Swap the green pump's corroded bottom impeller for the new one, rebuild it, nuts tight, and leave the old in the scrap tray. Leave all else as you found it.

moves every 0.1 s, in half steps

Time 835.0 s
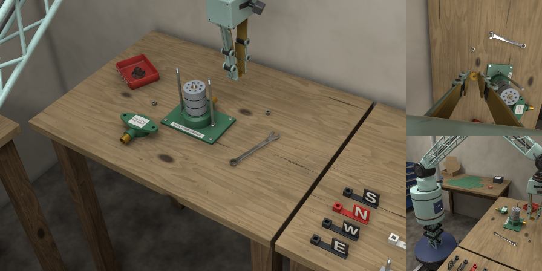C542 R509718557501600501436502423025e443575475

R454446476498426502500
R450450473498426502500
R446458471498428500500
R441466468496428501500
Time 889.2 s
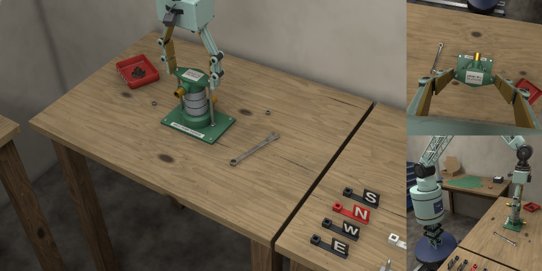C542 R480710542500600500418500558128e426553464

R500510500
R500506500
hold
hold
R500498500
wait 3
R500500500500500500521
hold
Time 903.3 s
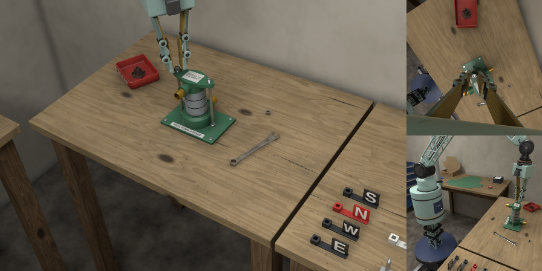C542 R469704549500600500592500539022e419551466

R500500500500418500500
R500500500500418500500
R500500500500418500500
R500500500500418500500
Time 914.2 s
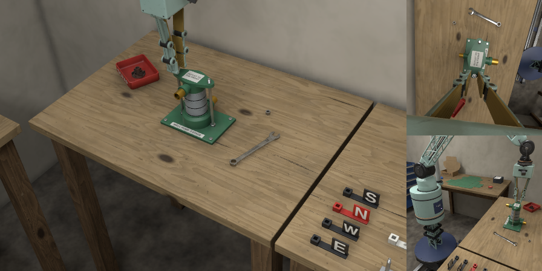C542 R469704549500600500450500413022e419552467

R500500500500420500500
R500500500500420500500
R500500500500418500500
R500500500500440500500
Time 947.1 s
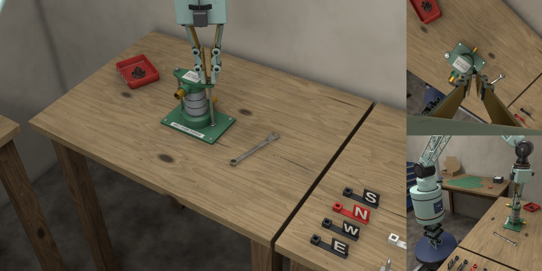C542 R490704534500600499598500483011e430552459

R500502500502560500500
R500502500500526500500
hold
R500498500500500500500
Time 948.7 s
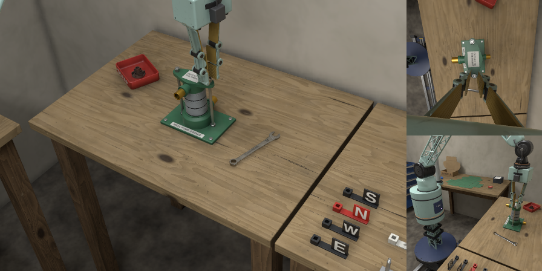C542 R490704534500600500573500569022e430551458

R500500500500418500500
R500500500500420500500
R500500500500420500500
R500500500500418500500
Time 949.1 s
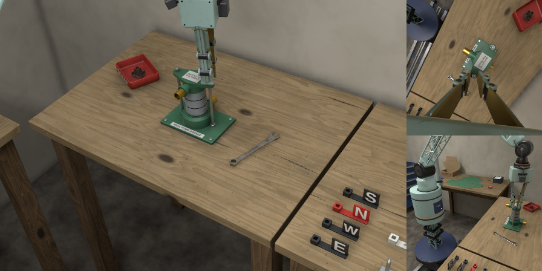C542 R490704534500600500512500599022e430551458

R500500500500418500500
R500500500500418498500
R500500500500418498500
R500500500500418500500
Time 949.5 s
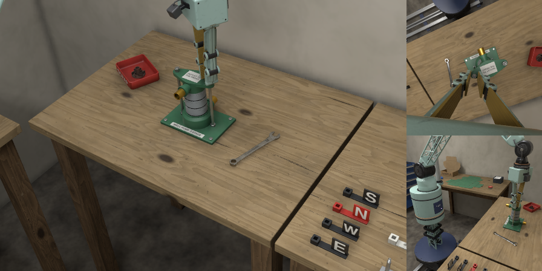C542 R490704534501600500452500588022e430551458

R500502500498418500500
R500500500500420500500
R500498500500420500500
R502500498500418500500
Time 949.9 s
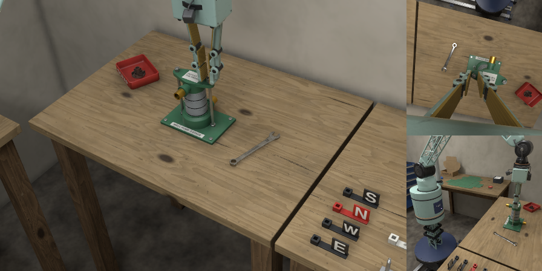C542 R490704534500600500414500551022e430551458

R500502500500418500500
R500500500500418500500
R500500500500418500500
R500500500500418500500
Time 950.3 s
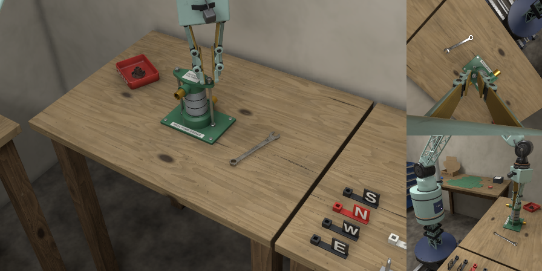C542 R490704534500600500401500483022e430551458

R500500500500418500500
R500500500500418500500
R500500500500420500500
R500500500500420500500
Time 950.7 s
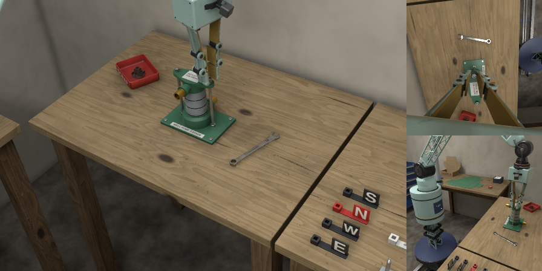C542 R490704534500600500429500429022e430551458

R500500500500418500500
R500500500500418500500
R500500500500418500500
R500500500500420500500
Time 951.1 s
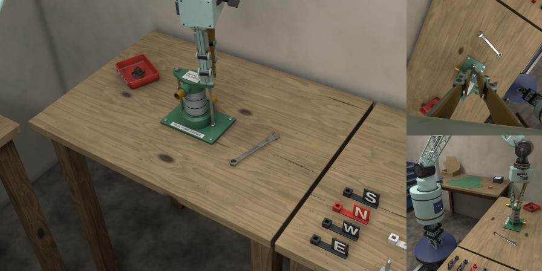C542 R490704534500600500484500401022e430551458

R500500500500446500500
hold
hold
R500500500500500500500
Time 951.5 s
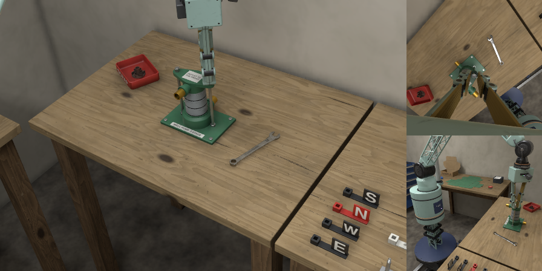C542 R490704534500600500508500400022e430551458

hold
hold
R500500500500500500478
hold
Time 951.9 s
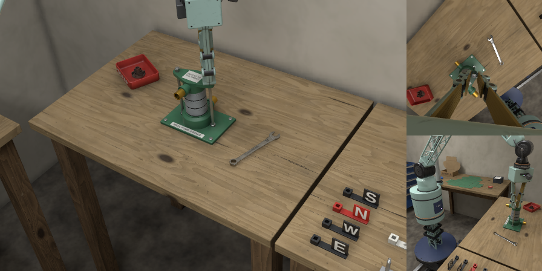C542 R490704534500600500508500400018e430551458

hold
R500500500
hold
hold
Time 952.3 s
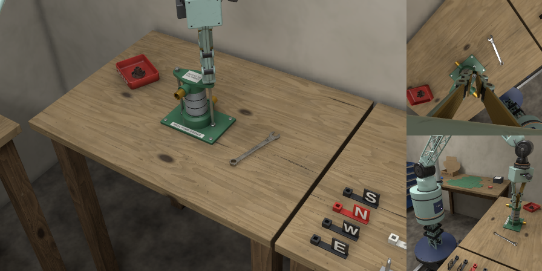C542 R490704534500600500508500400011e430551459

R500500500500504500500
R500500500500528500500
R500500500500560500500
R500500500500578500500
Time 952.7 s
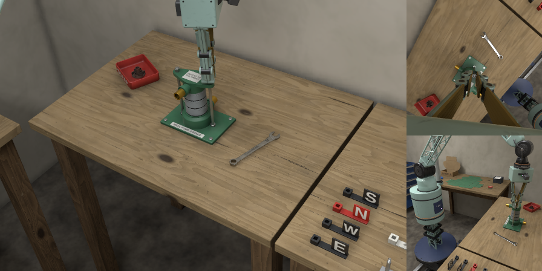C542 R490704534500600500478500402011e430551458

R500500500500582500500
R500500500500582500500
R500500500500582500500
R500500500500582500500
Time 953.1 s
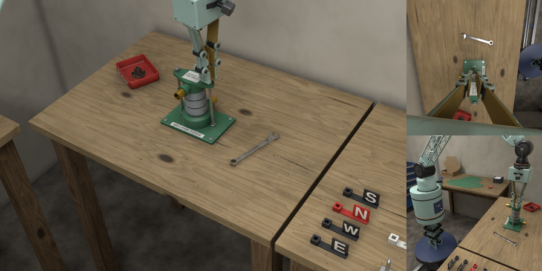C542 R490704534500600500425500433011e430551458

R500500500500582500500
R500500500500580500500
R500500500500580500500
R500500500500582500500
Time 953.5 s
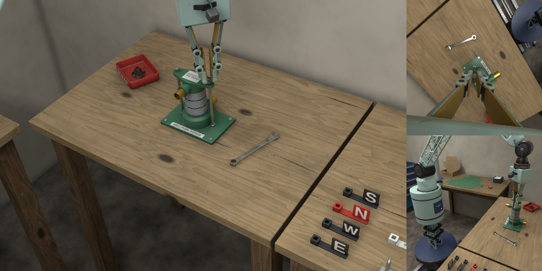C542 R490704534500600500401500489011e430551458

R500500498500582500500
R500500498500582500500
R500500498500582500500
R500500500500582500500
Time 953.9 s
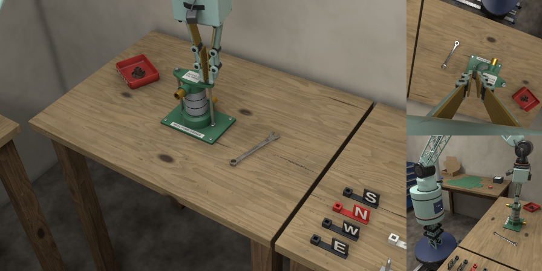C542 R490704534500600500413500549011e430551458

R498500500500582500500
R498500500500582500500
R500500498500580500500
R500500498500580500500
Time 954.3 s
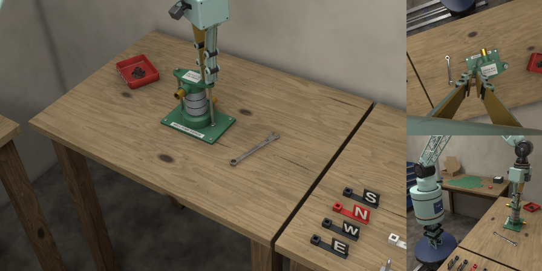C542 R490704534501600500457500590011e430551459

R500500500500582500500
R498500500500582502500
R498500500500582502500
R498500500500582500500
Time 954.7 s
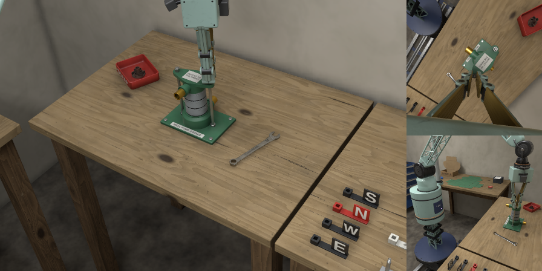C542 R490704534500600500510500600011e430551459

R498500500500582500500
R498500500500582500500
R500500500500582502500
R498500500500582502500
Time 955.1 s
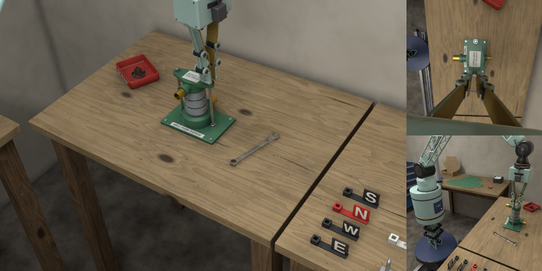C542 R490704534500600499572501570011e430552459

R498500500502582500500
R498502500500582500500
R498500500500582500500
R500502500500580502500
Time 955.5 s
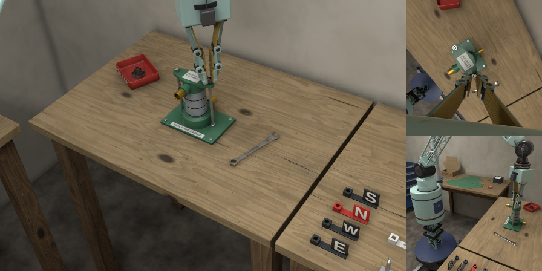C542 R490704534500600500599500515011e430551459

R498502500500580500500
R500502500500582500500
R498502500500576500510
R500500500500548500500
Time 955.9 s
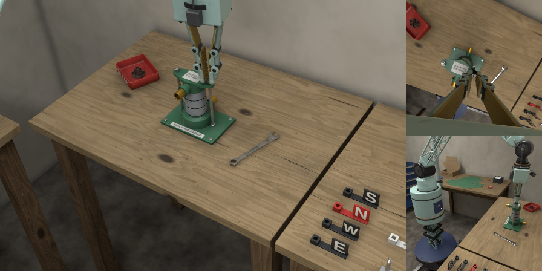C542 R490704534500600500593500464011e430551459

hold
hold
R500500500502494500500
R500500500502466500500
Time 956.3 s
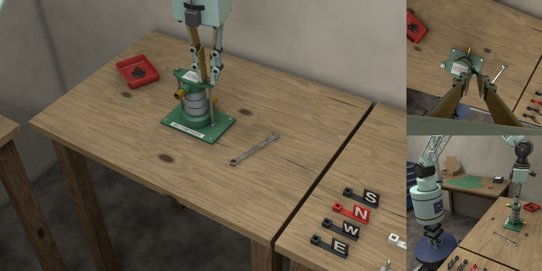C542 R490704534500600500592500461022e430551459

R500500500500434500500
R500502500500420500500
R500502500500418500500
R500498500500418500500
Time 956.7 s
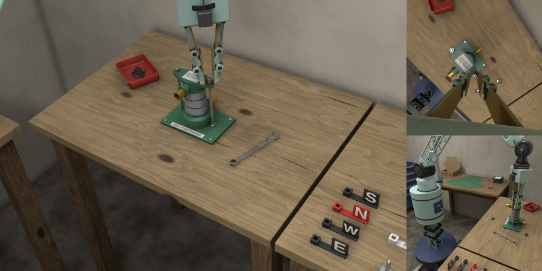C542 R490704534500600500598500519022e430551459

R500500500498418500500
R500500500498418500500
R500500500500418500500
R500500500500418500500
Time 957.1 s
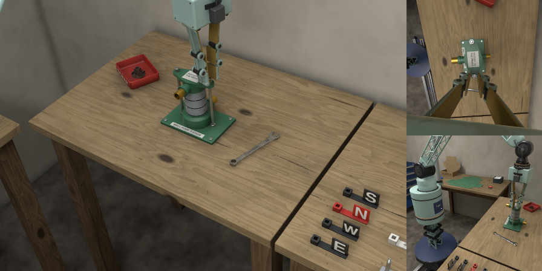C542 R490704534500600500569500573022e430551459

R500500500500418500500
R500500502500418500500
R500500500500418500500
R500500500500418500500
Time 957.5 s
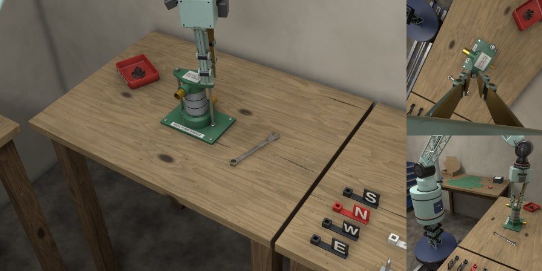C542 R490704534500600500513500599022e430551459

R500500500500418500500
R500500500500418500500
R500500500500420500500
R500500500500420500500
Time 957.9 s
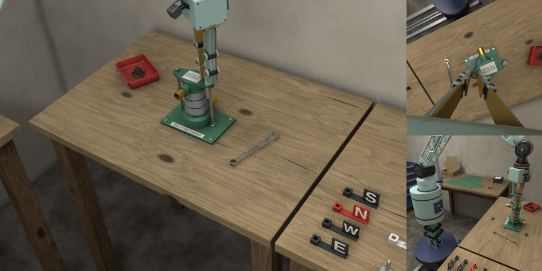C542 R490704534500600500454500589022e430551459

R500500500500418500500
R500500500500418500500
R500500500500418500500
R500500498500418500500
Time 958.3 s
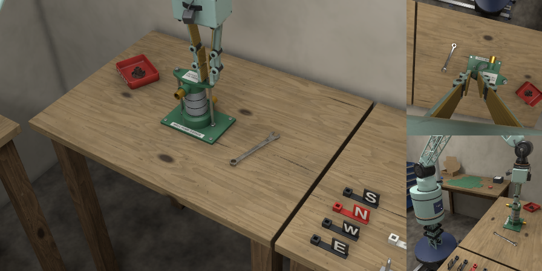C542 R490704534500600500411500545022e430551458

R500500500500418500500
R500500500500418500500
R500500500500418500500
R500500500500420500500
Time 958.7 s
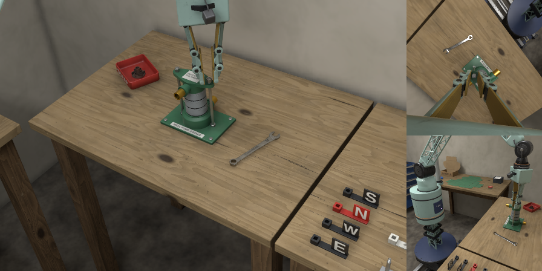C542 R490704534500600500401500484022e430551458

R500500500500420500500
R500500500500418498500
R500500500500418498500
R500500500500418500500
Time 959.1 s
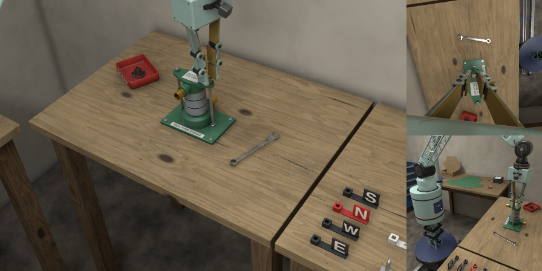C542 R490704534500600500423501436022e430551458

R500500500500418500500
R500500500500418500500
R500500500500418500500
R502500500500418500500
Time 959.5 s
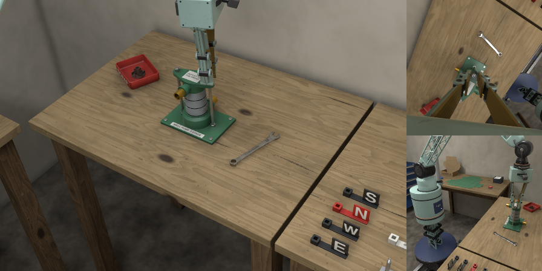C542 R490704534500600500483500402022e430551458

R500500500500430500500
R500500500500460500500
hold
hold
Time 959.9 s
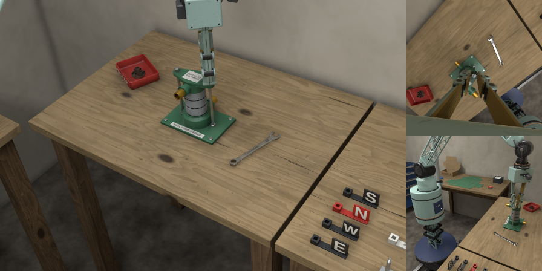C542 R490704534500600500508500400022e430551458

hold
R500500500500500500478
hold
hold
hold
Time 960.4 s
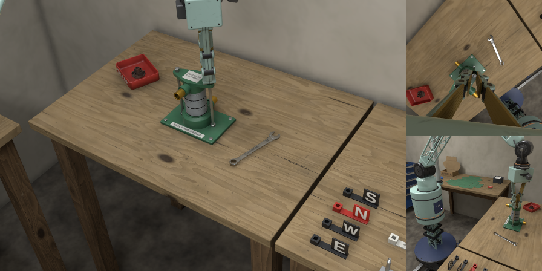C542 R490704534500600500508500400012e430551458

hold
hold
R500500500500510500500
R500500500500542500500
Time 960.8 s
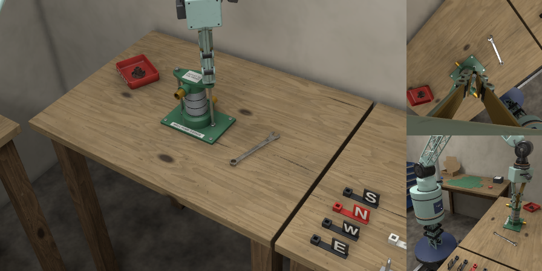C542 R490704534500600500505500400011e430551458

R500500500500570500500
R500500500500580500500
R500500500500582500500
R500500500500582500500
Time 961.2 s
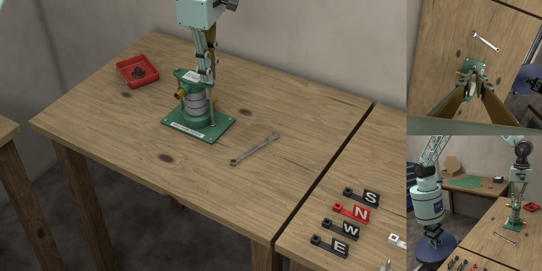C542 R490704534500600500451500413011e430551458

R500500500500582500500
R500500500500582500500
R500500500500580500500
R500500500500580500500
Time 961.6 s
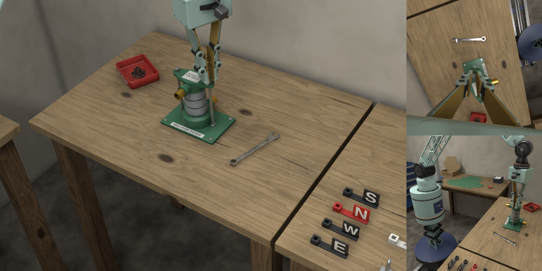C542 R490704534500600500409500458011e430551459

R500500500500582500500
R500500500500582500500
R500500500500582500500
R500500500500582500500
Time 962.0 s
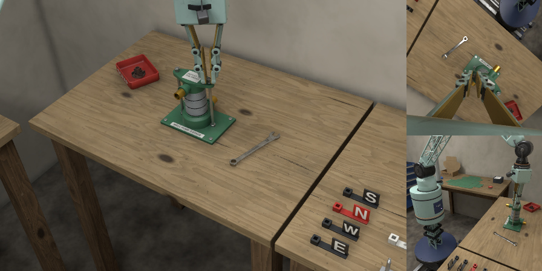C542 R490704534500600500402500518011e430551459

R500500500500582500500
R500500500500582500500
R500500500500582500500
R500500500500582500500
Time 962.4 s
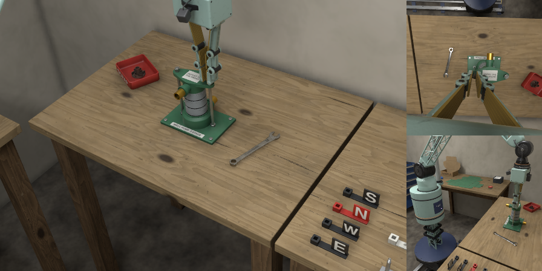C542 R490704534500600500431500572011e430551459

R500500500500582500500
R500500500500582500500
R500500500500582500500
R500502500500580500500
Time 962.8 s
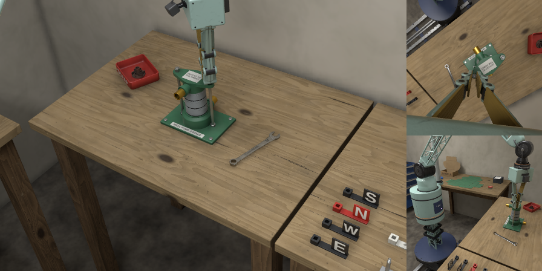C542 R490704534500600499486501599011e430552459

R498502500500580500500
R498502500500582500500
R500502500500582500500
R500502500500582500500
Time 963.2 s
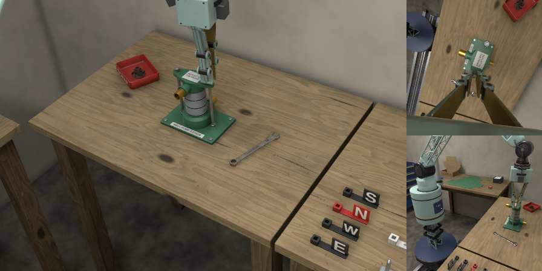C542 R490704534500600499538501592011e430552459

R500502500502582500500
R498502500502582500500
R498502500500582500500
R500502500500582500500
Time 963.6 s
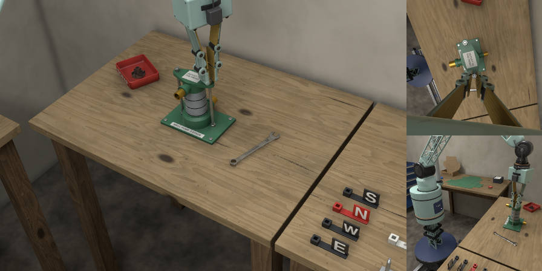C542 R490704534500600500589500546011e430551459

R500502500500582500500
R500502500500582500500
R498502500500580500500
R500502500500580500500
